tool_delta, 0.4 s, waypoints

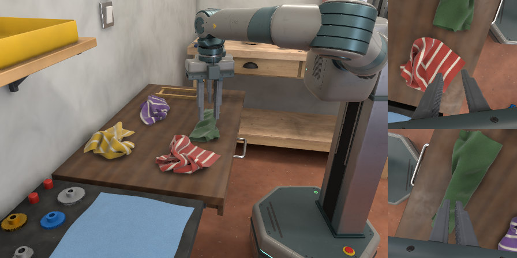R 72 427 1104, 0 100 0, -100 0 -8, 10. L 46 380 854, 0 100 0, 98 0 22, 36. Base. Camera 1333, 0 45 89, 100 -1 0

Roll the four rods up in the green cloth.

R473477504500500456504 L526520512500500464500
